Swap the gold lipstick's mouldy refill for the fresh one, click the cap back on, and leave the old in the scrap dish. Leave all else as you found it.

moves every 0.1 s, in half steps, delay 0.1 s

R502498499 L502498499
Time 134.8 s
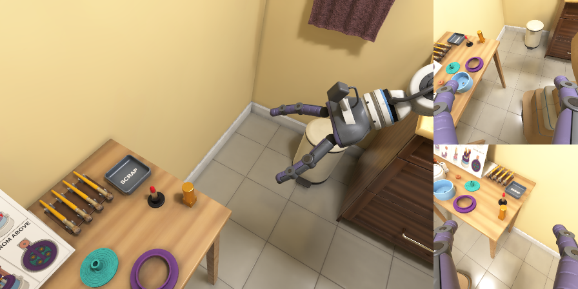C551 R530594330420559509505492600126t500426646i500574647e635524315 L503581206513559579598506480126t500575646i500426647e511551096

B500497501
B501490502
B501481505
B502471507
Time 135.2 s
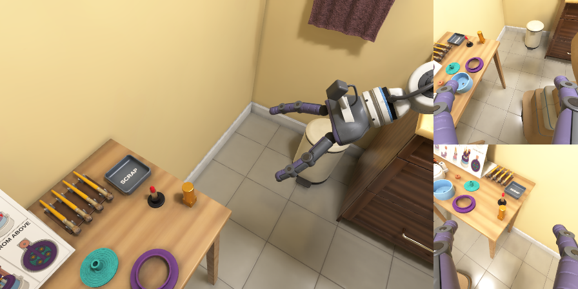C551 R530593331420559509504491600126t500426646i500574647e635524317 L503581207513559580598506480126t500575646i500426647e511551098

B503461509
B504452511
B504446514
B504440515
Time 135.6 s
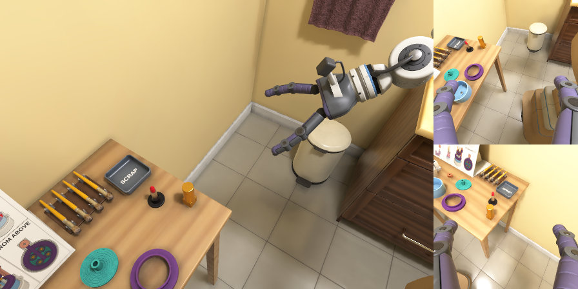C551 R530594347419559506501492600126t500426646i500574647e635524334 L507581223510559580598506483126t500575646i500426647e517550112

R503496498 B505434516
B505432516
B505429517
B505430517
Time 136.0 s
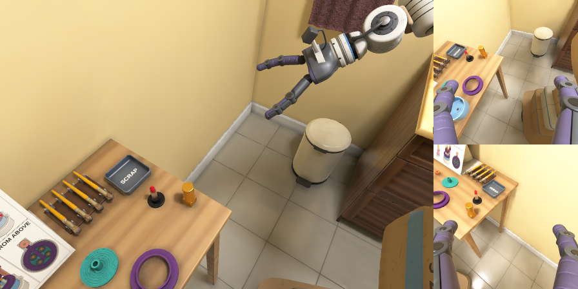C551 R528594372419559502497492600126t500426646i500574647e634524362 L511581246507559580599506488126t500575646i500426647e527551135

B506429517
B505432517
B505437516
B504444514
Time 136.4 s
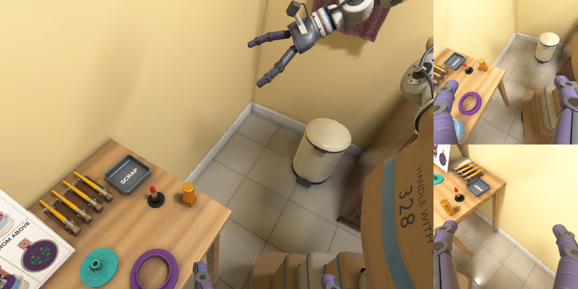C551 R525594398419559498492492599126t500426646i500574647e632524393 L515581271503560580600505493126t500575646i500426647e536551160

B504450512
B503457510
B502465508
B501476506
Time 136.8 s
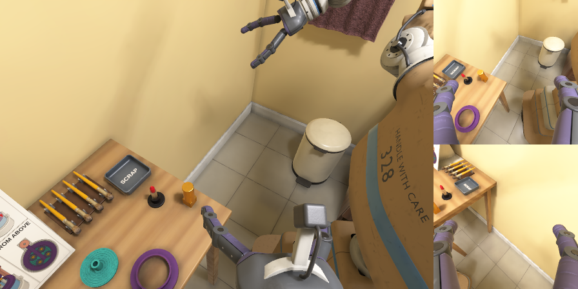C551 R523594415419559495488492599126t500426646i500574647e629524416 L516581288500559580600505496126t500575646i500426647e542551179

B501486504
hold
hold
hold
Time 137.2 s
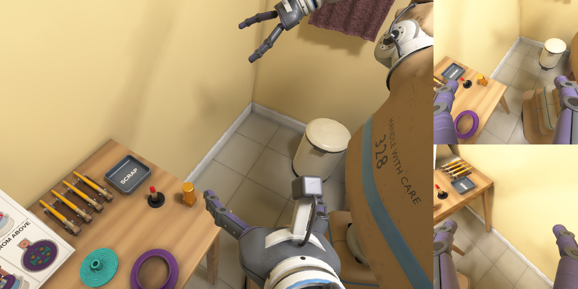C551 R522594419419559495487492599126t500426646i500574647e628524423 L517581292499559580600506497126t500575646i500426647e544551186

hold
hold
hold
hold
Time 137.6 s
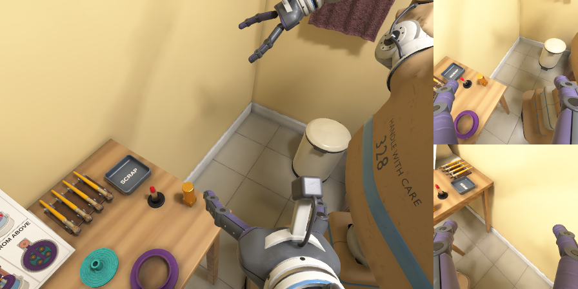C551 R522594419419559495487492599126t500426646i500574647e628524423 L517581292499559580600505497126t500575646i500426647e543551186

L497510507502494499500t500497500i500504500
L492522517503486501500t500488500i500512500
L487534524503478501500t500488500i500512500
R502500499498500501500t500505500i500494500 L483542529506474501500t500490500i500511500
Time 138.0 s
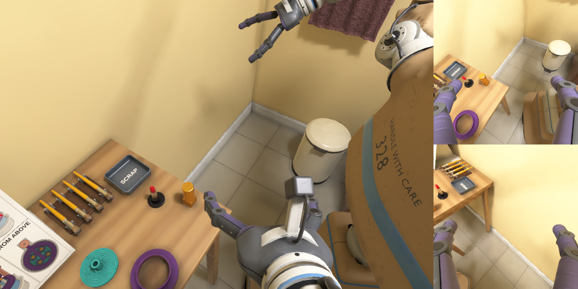C551 R522594419419559495487492599126t500426646i500574647e628524423 L515584295494559581600505504116t500567646i500434647e542551187

R491514494489502502500t500512500i500488500e490524530 L480546533506472501500t500493500i500511500
R479530485480502503500t500512500i500489500e479550558 L480548536506470501500t500495500i500511500
R468544478473502505500t500510499i500490499 L478548537504470500500t500495500i500511500
R458554467465502505500t500507500i500489500 L479548539507470500500t500494500i500511500
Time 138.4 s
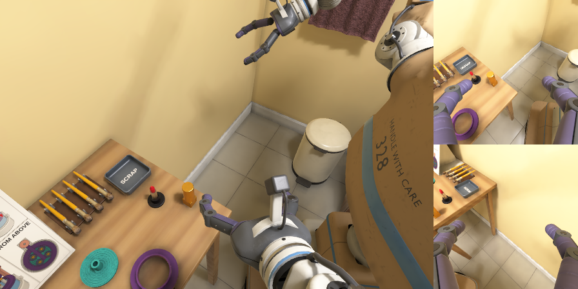C551 R519598417418557490488501599108t500438646i500562647e626529429 L510595302477556580597505524093t500557646i500447647e537554191

R453554447467496504500t500505500i500489500 L480548536507470500500t500493500i500511500
R451546424475490501500t500505500i500488500 L480548533506470501500t500492500i500511500
R456534410483484499500t500506500i500489500e418572546 L480548533506470501500t500492500i500512500
R461522406492480498500t500507500i500489500e418562531 L480546533506472501500t500492500i500510500
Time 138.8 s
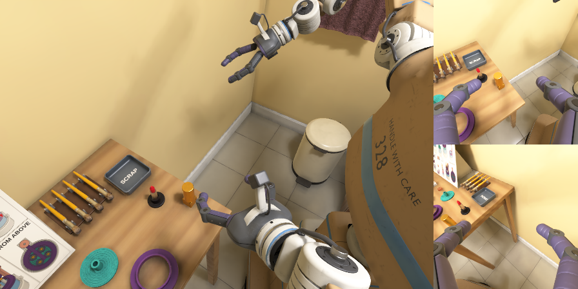C551 R508609404418552475484522596087t500445646i500549647e613545443 L504605310461553575589503545072t500549646i500460647e528558201

R469514411497480499500t500508500i500488500e419546517 L483542529506474501500t500492500i500505500
R474510420499482498500t500508500i500488500e416506497 L485538528506476501500t500492500i500503500
R478508418503480498500t500508500i500495500e406466478 L485534526503478501500t500496499i500503499
R477512401507474500500t500508500i500495500e389448460 L483538529504476500500t500485497i500525493
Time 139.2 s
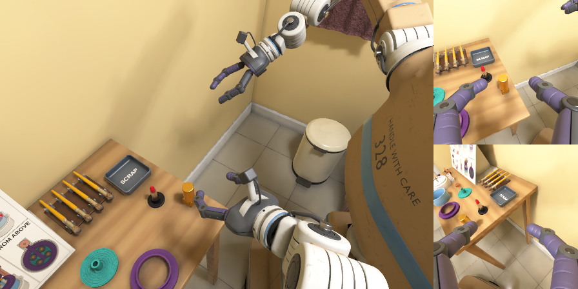C551 R501613387423553464473524593064t500455646i500535647e596553447 L500615317447550569580502560055t500539646i500467647e520562215

R478514391511472503500t500508500e379452445 L483538529504476500500t500495500i500501500
R484512386517468504500t500506499i500488498 L487534524503478501500t500497501
R491510386521468504500t500501500i500499500 L492520514503486501500t500502501
R495510388524468504500t500506499i500493498e408484430 L499508506
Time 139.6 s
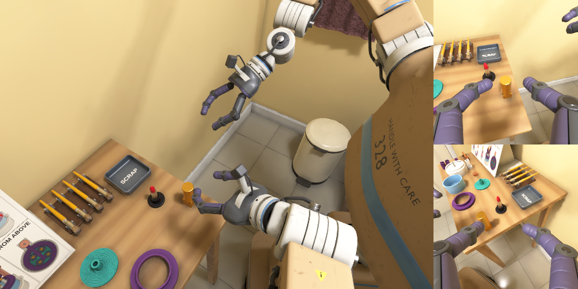C551 R497616365431556454454515588048t500464646i500528646e573542436 L496622323437549561570500572043t500532646i500472646e517565231

R496510394522470505500t500504500i500504500e422506442 L502500499501498502500
R498508417517476504500e441514457
R499504442511482503500i500505501e458510467 Li500499500
R500500469506490501500
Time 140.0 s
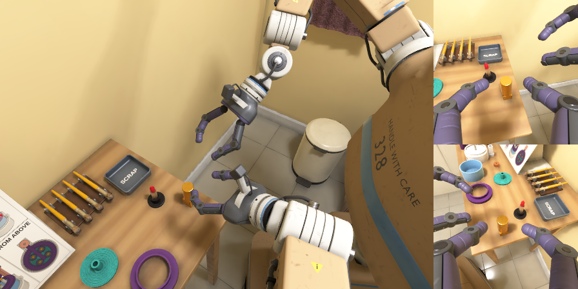C551 R496619346438561450438502579046t500468646i500530646e556541423 L496623323436548560568500573046t500532646i500469647e516567233

hold
hold
hold
hold
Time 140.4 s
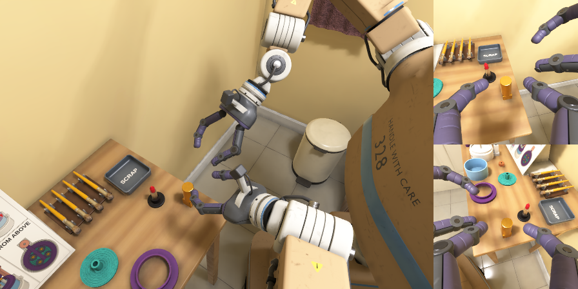C551 R495619344439562450436500577048t500468646i500532646e554541421 L496623323436548560568500573047t500532646i500469647e516567233

R503496498 L503494498
R503494498 L505492497
hold
hold
hold
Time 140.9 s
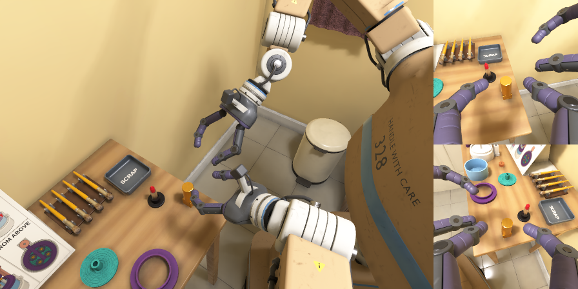C551 R496619343439562450436500577048t500468646i500532646e554541421 L496623323436548560568500573047t500532646i500469647e516566233

R502502499 L502502499
R502516499e497506488 L503514498e498530497
R502532499e497518483 L503532498e495560496
R503546498e494536487 L503548498e494580494
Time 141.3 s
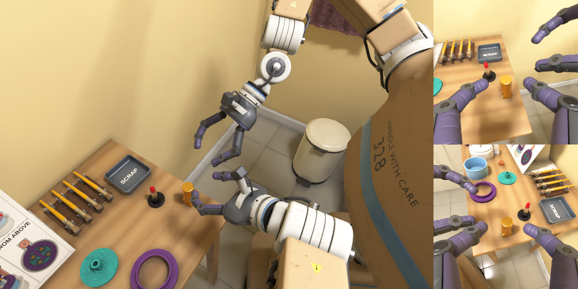C551 R496622344439562450436500577048t500468646i500532646e554541420 L496625323436548560568500573047t500532646i500469647e516568233

R502550499e491548496 L502550499e495586491
R502552499e490552499 L502550499500500500500e496584490
R503546498e492550498 L503546498e497576495
R503534498e499540498 L503534498e497562502
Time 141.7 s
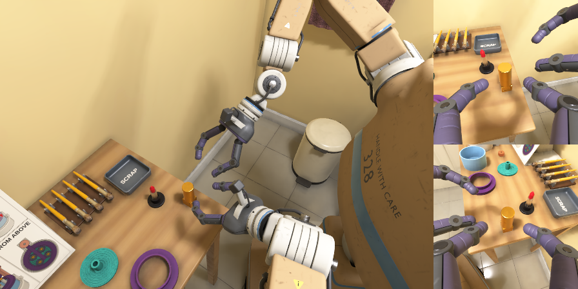C551 R496633344439562450436500577048t500468646i500532646e553550419 L496637323436549560568500573047t500532646i500469647e515585232

R502514499e503522498 L504514500e498540504
Re502508499 Le499520503
L504494500
hold
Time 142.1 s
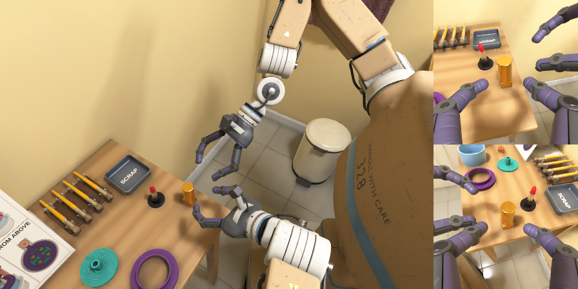C551 R496636344439561450436500577048t500468646i500532646e554555419 L496640323436549560568500573047t500532646i500469647e514594233

hold
hold
R504498502 L504498502 B500500501
R506498510501502502500 L505496511500502500500 B500502504
R508498521501504502500 L508496521500504500500 B500504509
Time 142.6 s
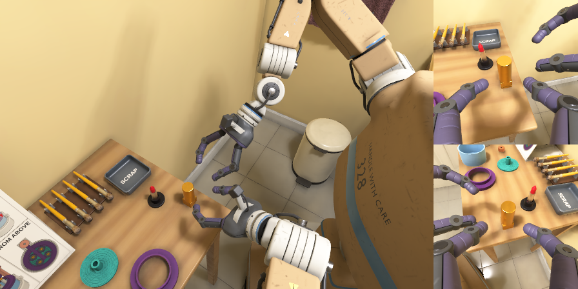C551 R496636344439561450436500577048t500468646i500532646e553555419 L496640323436549560568500573047t500532646i500469647e514594233

R510496527500506500500 L510496527500504500500 B500506513
R512496535500506500500 L509496534500506500500 B501507516
R516498542500508500500 L509496541501508502500 B501508518
R517500546502508499500 L510498548501508502500 B501509520
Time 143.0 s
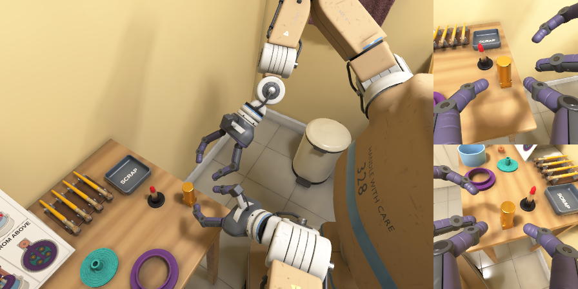C551 R496636344439561450436500577048t500468646i500532646e553556420 L496640323436549560568500573047t500532646i500469647e516595232

R518496548502510499500 L513498548500508500500 B500510522
R519496550500510500500 L513496548500510500500 B500511522
R518498548500508500500 L512494547500510500500 B500510521
R515498543500508500500 L510496543500508500500 B501509520
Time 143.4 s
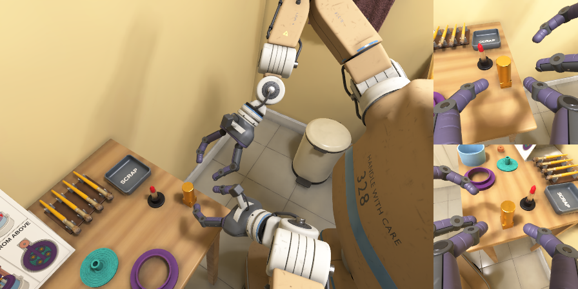C551 R496636344439561450437500577048t500468646i500532646e554558422 L496640323436549560568500573047t500532646i500469647e520596229

R512498539500508500500 L510496539502506499500 B501508518
R511498533 L508498532503506501500 B501507515
R511498521502504499500 L508496521 B500505511
R507496512 L506496513500504500500 B500503507
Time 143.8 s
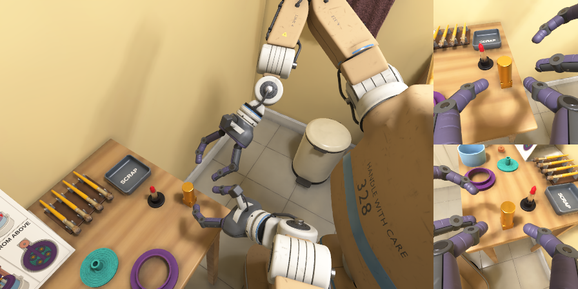C551 R495637344439561449436500577048t500468646i500532646e555562424 L496640323436548560568500573047t500532646i500469647e524596227

R503496505 L504496507
hold
R502498499
hold
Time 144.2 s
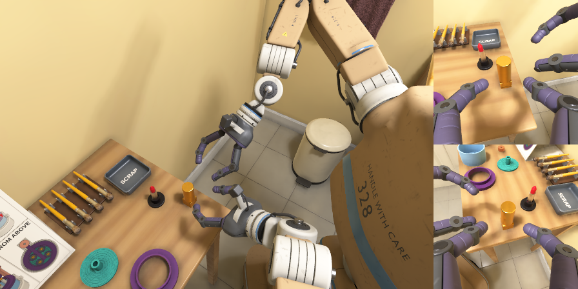C551 R495636344440562450436500577048t500468646i500532646e555562423 L496640323436549560568500573047t500532646i500469647e524596227

hold
hold
R502498499
R502508499e498514501 L502508499e498502501
R502524499e497532502 L502526499e498512504
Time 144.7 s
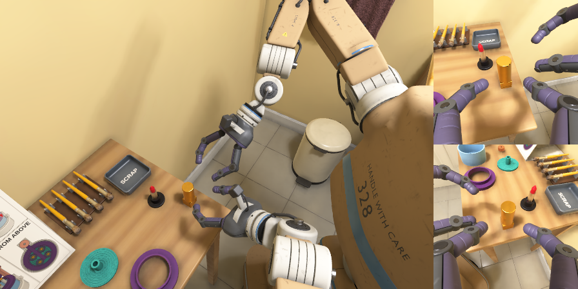C551 R495637344440562450436500577048t500468646i500532646e555562423 L496640323436549560568500573047t500532646i500469647e524596227

R502540499e495546503 L503540498e496522505
R503548493499498498500e485518479 L503546498e495530503
R502544496499500498500e480480452 L502542499e495530503
R500532500e490484457 L502532496e496526505
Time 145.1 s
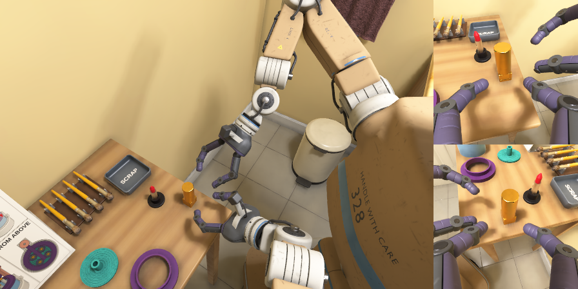C551 R496646343440562449436501577048t500468646i500532646e554568422 L496650323436549560568500573047t500532646i500469647e524600227

R501514502e501502483 Le496510505
R503502501e501506497
R502496499e497502499
hold
